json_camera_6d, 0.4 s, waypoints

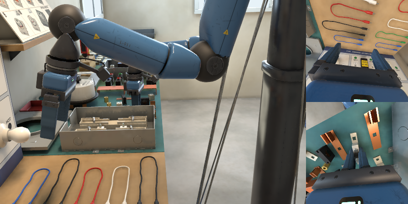R -68 24 1253, 4 94 34, -19 34 -92, 16. L -220 49 677, -21 93 29, 2 30 -95, 94. Base. Camera 475, -3 -94 -35
{"right": {"position": [-0.068, 0.024, 1.253], "rotation": [0.982, 0.029, -0.188, -0.187, 0.341, -0.921], "gripper": 0.016}, "left": {"position": [-0.220, 0.049, 0.677], "rotation": [0.978, 0.194, 0.076, 0.015, 0.299, -0.954], "gripper": 0.094}, "base": [0.000, 0.000, 0.000]}

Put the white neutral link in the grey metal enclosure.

{"right": {"position": [-0.068, 0.016, 1.250], "rotation": [0.982, 0.029, -0.188, -0.186, 0.341, -0.921], "gripper": 0.000}, "left": {"position": [-0.220, 0.049, 0.677], "rotation": [0.978, 0.195, 0.076, 0.015, 0.299, -0.954], "gripper": 0.094}, "base": [0.000, 0.000, 0.000]}
